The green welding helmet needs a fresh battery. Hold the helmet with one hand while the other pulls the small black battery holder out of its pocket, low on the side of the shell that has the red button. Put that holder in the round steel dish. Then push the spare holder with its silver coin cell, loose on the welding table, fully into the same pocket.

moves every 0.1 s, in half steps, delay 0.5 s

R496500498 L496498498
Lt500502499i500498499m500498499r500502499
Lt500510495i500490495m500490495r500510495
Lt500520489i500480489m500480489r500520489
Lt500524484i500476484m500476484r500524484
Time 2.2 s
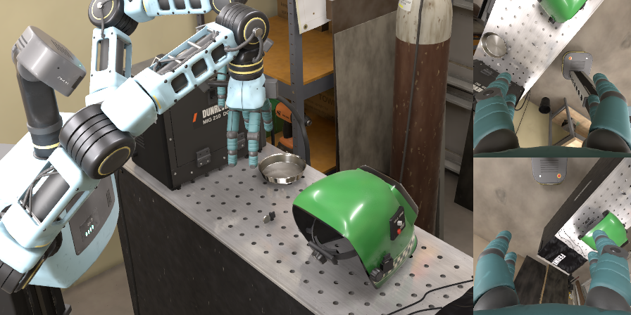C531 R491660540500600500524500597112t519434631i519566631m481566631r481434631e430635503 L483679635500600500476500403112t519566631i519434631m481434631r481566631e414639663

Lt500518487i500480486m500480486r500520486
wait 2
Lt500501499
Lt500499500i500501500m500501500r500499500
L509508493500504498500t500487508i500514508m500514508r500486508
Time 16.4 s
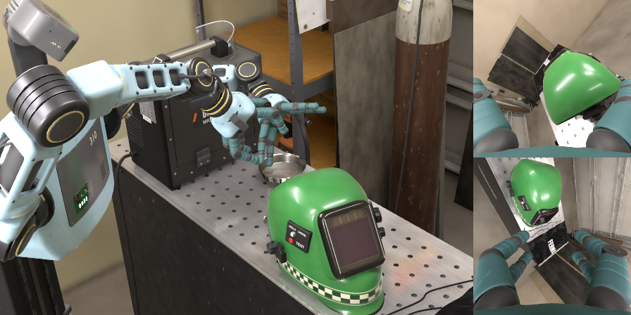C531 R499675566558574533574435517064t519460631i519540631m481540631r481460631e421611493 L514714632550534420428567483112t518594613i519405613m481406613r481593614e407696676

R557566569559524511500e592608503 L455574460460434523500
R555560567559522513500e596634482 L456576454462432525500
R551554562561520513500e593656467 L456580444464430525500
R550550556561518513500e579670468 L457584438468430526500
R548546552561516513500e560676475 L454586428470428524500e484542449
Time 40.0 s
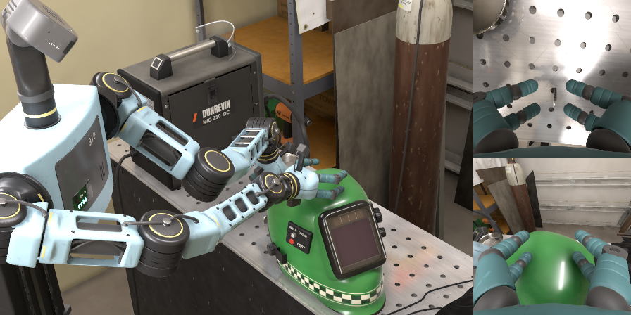C531 R531724607566530569572503430064t519460631i519540631m481540632r481460631e447692512 L503774663513598513567501426032t519524610i519476609m481476609r481524609e464707588

L500522504498506500500
L500538506498510500500
L499548508498514500500
L497552512
L493550515500508500500e498516522
L491536515
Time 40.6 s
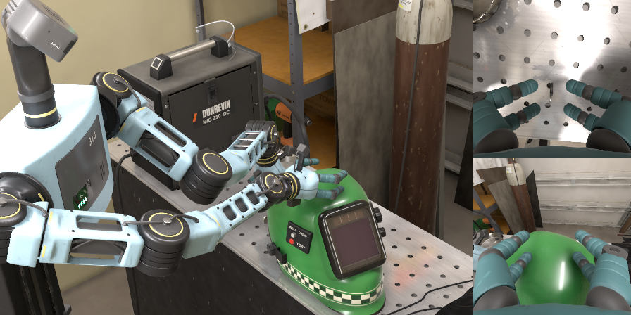C531 R531724608566530569572503430064t519460631i519540631m481540631r481460631e448692512 L503775662513598512567500426032t519524610i519476609m481476609r481524609e464707587

L487522515
L489508515
L489504513
L489502513
L489500513
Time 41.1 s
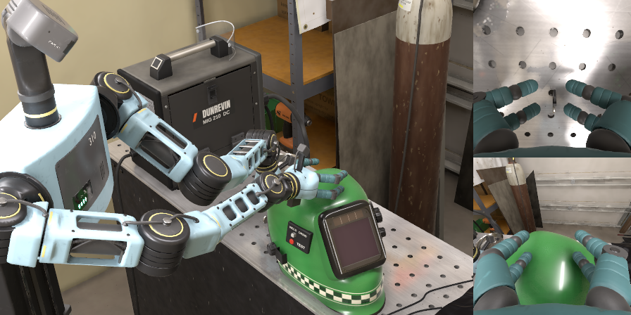C531 R531724608566530569572503431064t519460631i519540631m481540631r481460631e448692512 L502783663513599510562500421032t519524610i519476609m481476609r481524609e463710591

hold
hold
hold
hold
L506502502500484500500i500501500r500499500
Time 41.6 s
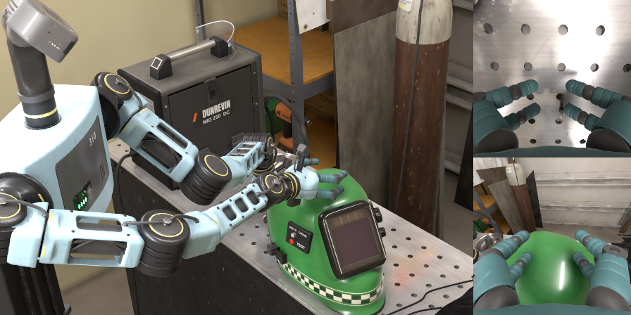C531 R531724608566530569572503431064t519460631i519540631m481540631r481460631e448692512 L500786666513599510561500421032t519524610i519476609m481476609r481524609e463712593

L512504505500472500500
L514514505500468498500
L512522505500474498500
L506520502500484500500
L502512502500492500500
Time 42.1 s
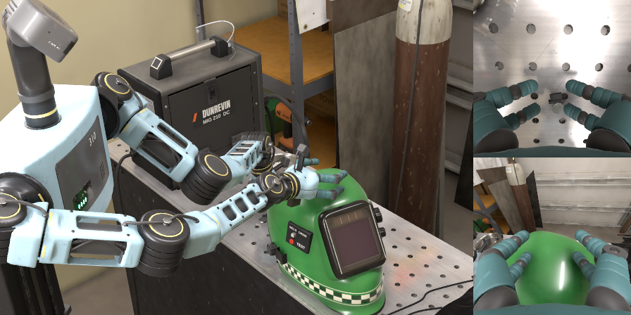C531 R531724608566530569572503431064t519460631i519540631m481540631r481460631e448692512 L499786667513599510561500421032t519524610i519476609m481476609r481524609e463712594

Rm500492499r500500501
hold
hold
Rr500501500
L500502500
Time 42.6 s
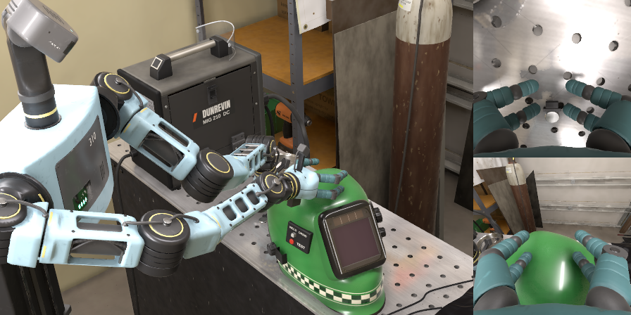C531 R531724608566530569572503431064t519460631i519540631m481540631r481460631e448692512 L501789668512599512573500432031t519524610i519477609m481476609r481523609e464711595

Rm500493500
L500504500
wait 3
L500502502
hold
hold
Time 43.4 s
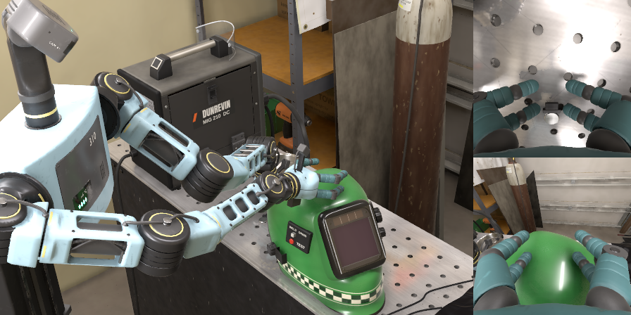C531 R531724608566530569572503431064t519460631i519540631m481540631r481460631e448692512 L501789668512599512574500433031t519524610i519477609m481476609r481523609e464711595

hold
L498500500
L498502500
hold
hold
Rm500493501 L500502500
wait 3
L500502502
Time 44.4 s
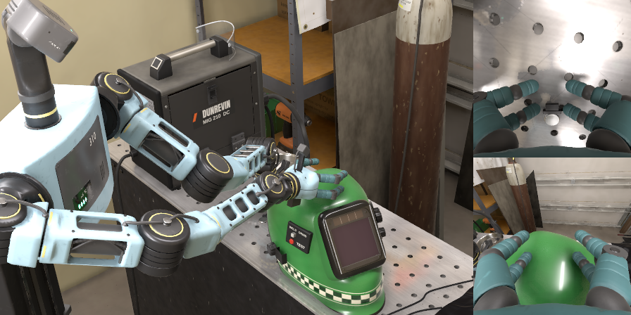C531 R531724608566530569572503430064t519460631i519540631m481540631r481460631e448692512 L501790668512598512574500433031t519524610i519477609m481476609r481523609e464712596

L500504502
hold
Rm500493500 L500504500
hold
Rm500493500
Rm500493499
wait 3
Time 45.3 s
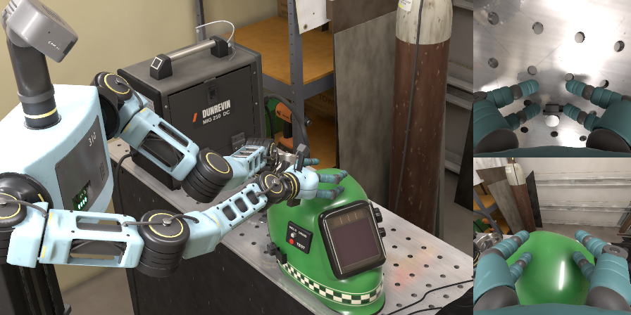C531 R531724608566530569572503430064t519460631i519540631m481540632r481460631e448693512 L501791668512598513574500433031t519524610i519477609m481476609r481523609e464712596

hold
L500502502
hold
L500504502
hold
Lm500501500
hold
Rr500501501
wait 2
L498500498
Rr500501500 L496498496t500494499i500505500m500505500r500495500
L494498494
Li500505500m500505500r500495500
L498500500t500495500i500505500m500505500r500495500
Lt500495500i500505500m500505500r500495500
Lt500495500i500505500m500505500r500495500
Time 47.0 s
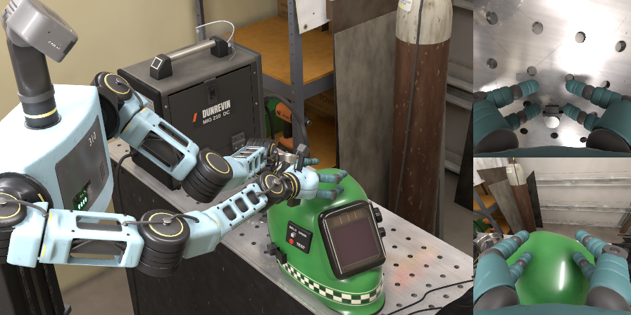C531 R531724608566530569572503431064t519460631i519540631m481540631r481460631e448692512 L501791668512599512574500433031t519524610i519477609m481477609r481523609e464712596

Lt500495500i500505500m500505500r500495500
Lt500495500i500505500m500499500r500501500
Rm500492500 Lt500495500i500505500m500499500r500501500
Lt500495500i500505500
Lt500495500i500505500
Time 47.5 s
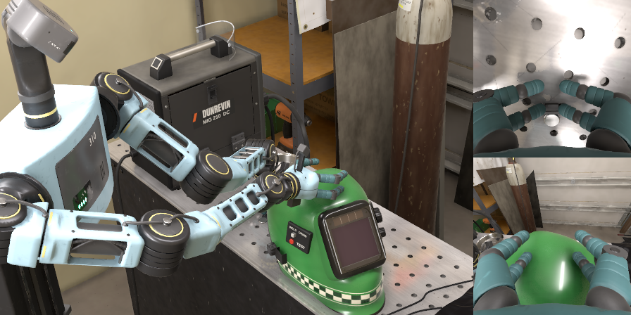C531 R531724608566530569572503431064t519460631i519540631m481540631r481460631e448692512 L501791667512598512574499433015t519515609i519484609m481484609r481516609e463712595

Li500505500
Lt500500499i500501499m500502499r500498499
Li500501498m500503499r500497499
Lt500498499i500502498m500504499r500496499
Lt500498499
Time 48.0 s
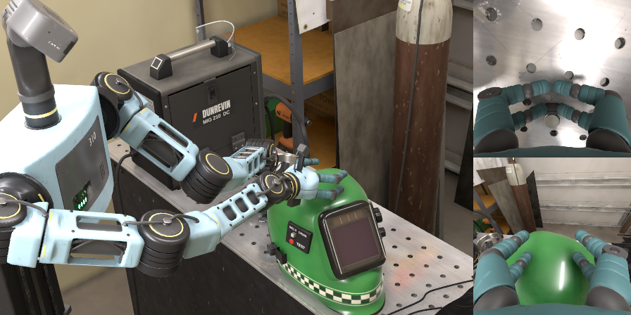C531 R531724608566530569572503431064t519460631i519540631m481540631r481460631e448692512 L501791667512599512574500433001t519508609i519491609m481486609r481515609e464712595

hold
hold
Rr500501500
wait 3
L500494500
L500486500
L500480500
L500476500
L498476500
L500476502
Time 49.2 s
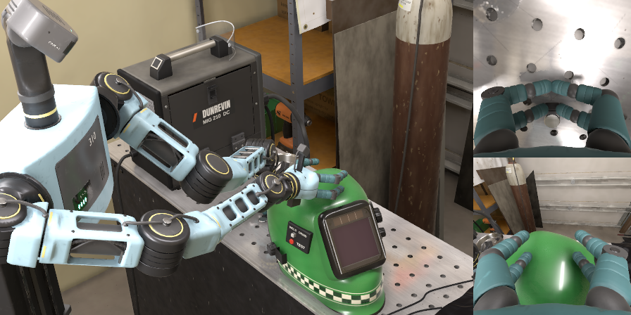C531 R531724608566530569572503430064t519460631i519540631m481540631r481460631e448692512 L501791667512599512574500433000t519506609i519493609m481487609r481513609e464712595

L500482502
hold
hold
hold
hold
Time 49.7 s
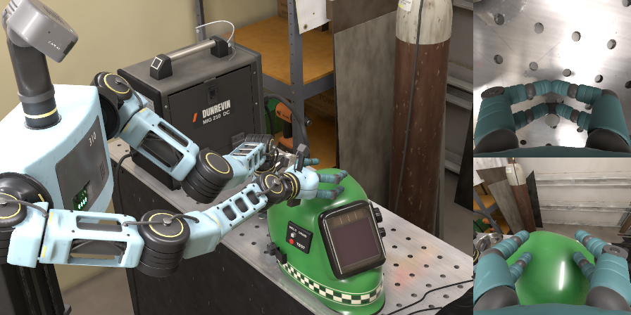C531 R531724608566530569572503430064t519460631i519540631m481540631r481460631e448692512 L501787667512598512574499433000t519506609i519493609m481487609r481513609e464711594

Le488514501
L500500502e463544507
Le439570515
Le422582528
Lt500500499e415582539
Le409578553
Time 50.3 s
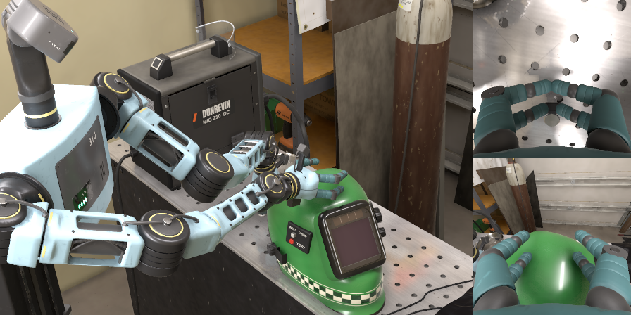C531 R531724608566530569572503430064t519460631i519540631m481540631r481460631e448692512 L501785667512598512574500433000t519506609i519493609m481487609r481513609e464710593

Rr500501501 Le409570563
Le410560575
L498484498500500500500e431542561
L498456496502498500500e459522535
L505414492514492497500
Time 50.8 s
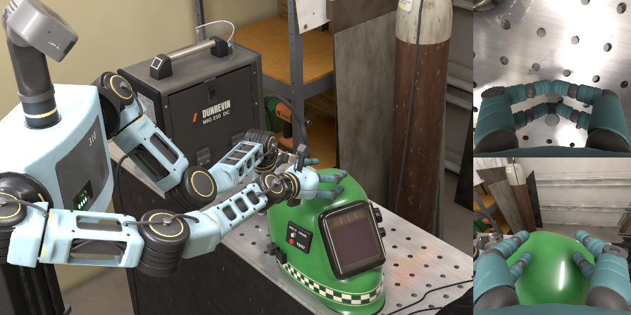C531 R531724608566530569572503430064t519460631i519540631m481540631r481460631e448692512 L501784668512598513574500433000t519506608i519493609m481487609r481513609e451725599

Rr500501500 L511376485530486496500
L512354471547480492500
L507346456557476485500
Rm500492501 L495348439564476475500t500498499e436512449
L482354424567480465500e401524484
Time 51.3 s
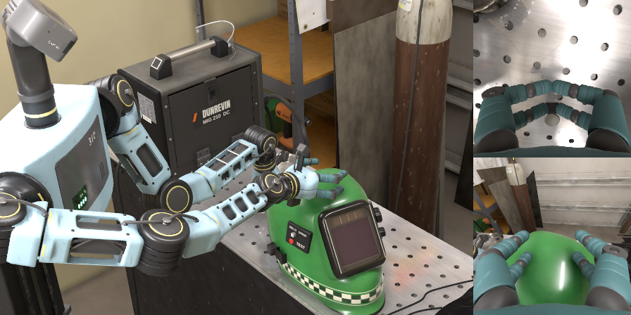C531 R531724608566530569572503431064t519460631i519540631m481540631r481460631e448692512 L501781667511598514575501433000t519506608i519493609m481487609r481513609e439732608

L471368405568486455500e370530516
L463386391564492449500t500499500e360526539
Rm500493500 L458414374561500443500e357514537
L457438362557508438500e361500533
Rm500492499 L463470355553518438500t500499499e371492538
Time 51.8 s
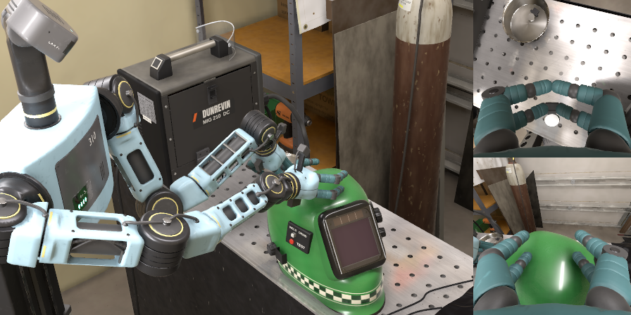C531 R532724608566530569572503430064t519460631i519540631m481540631r481460631e448692512 L502753661516587547583514447000t519506608i519493609m481487609r481513609e435733599

L474498351553528440500
L483528356550540446500e418484552
L489550361550548450500
Rm500493499 L492564369548556454500
L494572377546562457500
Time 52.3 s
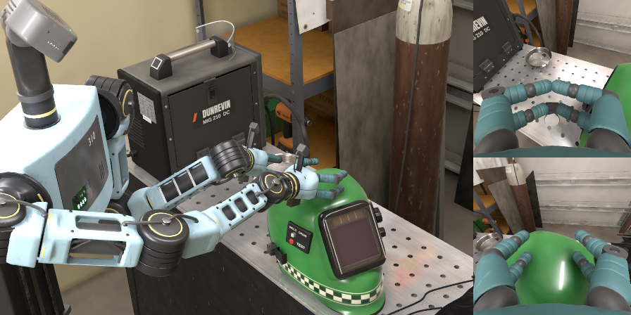C531 R531724608566530569572503430064t519460631i519540631m481540632r481460631e448692512 L495732638538549578589504454000t519506609i519493609m481487609r481513609e408737603

L499572392541564461500
L504570406537562467500
L517560435528550474500
L533548469519534483500
L535532493511520491500
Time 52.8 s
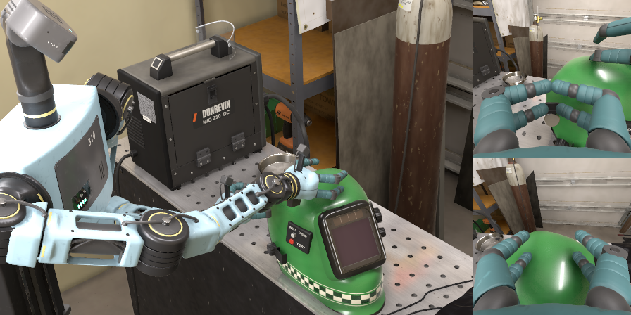C531 R531724608566530569572503431064t519460631i519540631m481540631r481460631e448692512 L493737611569503573573494431000t519506609i519493609m481487609r481513609e393735613

hold
hold
hold
hold
L504504504
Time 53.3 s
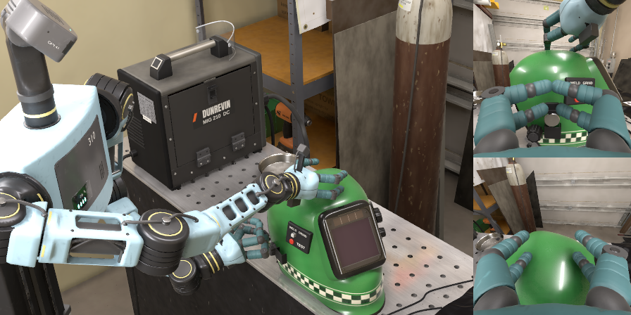C531 R531724608566530569572503431064t519460631i519540631m481540631r481460631e448692512 L496749595587475544545500411000t519506609i519493609m481487609r481513609e398735623

L507506507
L513510511
L517512513i500501498
L519514516
L519514516
L515514513i500501499
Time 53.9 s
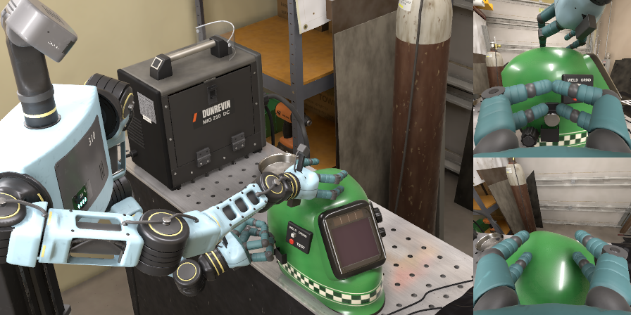C531 R531724608566530569572503431064t519460631i519540631m481540631r481460631e448692512 L498750596588474541542500409000t519506609i519493609m481487609r481513609e401736624

L509512509
Rm500492500 L506508504
L502504502
hold
Li500502499
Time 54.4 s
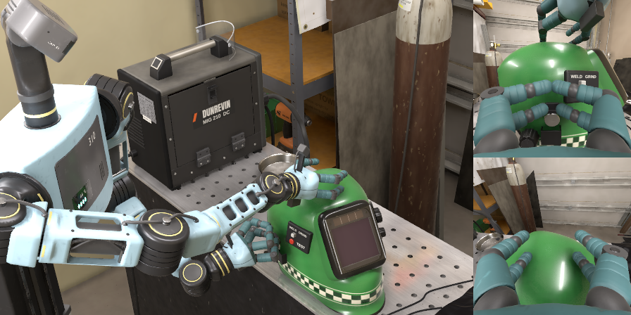C531 R531724608566530569572503431064t519460631i519540631m481540631r481460631e448692512 L502752598587474541542500409000t519506608i519493608m481487609r481513609e403736624

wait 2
L500502502498502500500
L498506502
L498510500
L498514500
L500512500
Rr500500501
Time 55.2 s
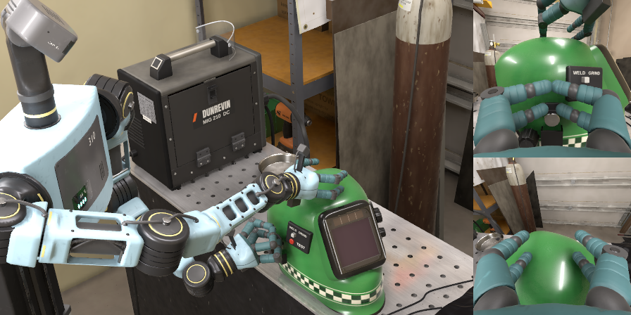C531 R531724608566530569572503431064t519460631i519540631m481540631r481460631e448692512 L503754599588474541542500409000t519506608i519493608m481487609r481513609e404736624

Rr500500501 L500504502
Rr500501500
Rr500501500
hold
hold
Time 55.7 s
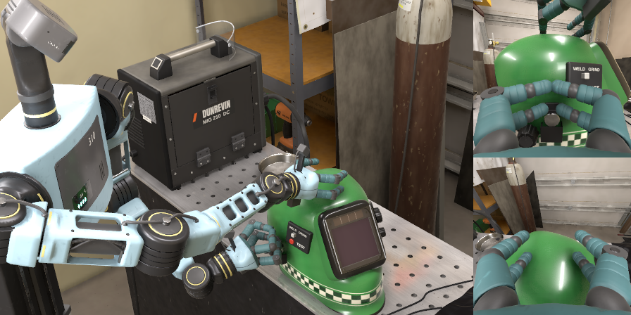C531 R531724608566530569572503431064t519460631i519540631m481540631r481460631e448692512 L503756598588474540542500409000t519506608i519493608m481487609r481513609e405736624

Rm500493500 L500502502i500502499
L498506502
L498510500500498500500
L498514500
L498514500
L498514502
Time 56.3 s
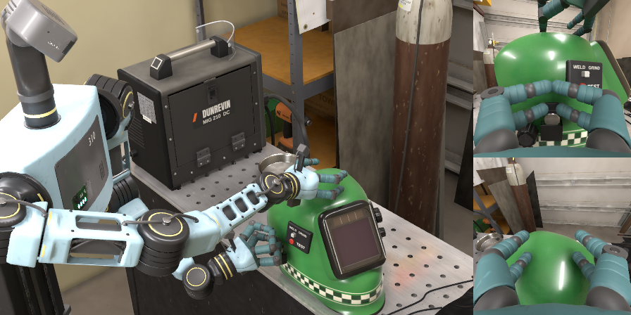C531 R531724608566530569572503431064t519460631i519540631m481540631r481460631e448692512 L503756598588474540542500409000t519506608i519493608m481487609r481513609e405736623

L498516502
Rr500499500 L500516502
L500516502
L500518502
L500520502t500498500
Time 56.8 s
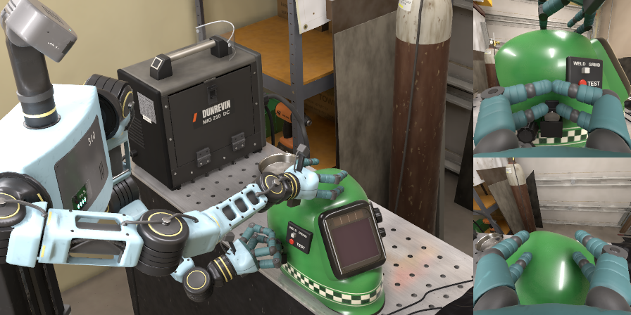C531 R531724608566530569572503430064t519460631i519540631m481540631r481460631e447692512 L502758598588474541542500409000t519506608i519493608m481487609r481513609e406737622

L500522502
R502502502500500500500 L502502502500500500500
L502494502500500500500t500499499
L500492502
Lt500500499
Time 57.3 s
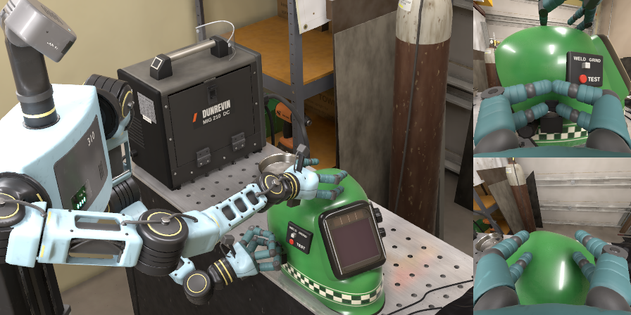C531 R531724608566530569572503430064t519460631i519540631m481540631r481461631e447692512 L502760598587474541542500409000t519506608i519493608m481487610r481513609e406737622

Lr500498498
hold
Rm500497500
Rm500498500 L498500500500500502500
Rm500499500 L498502500
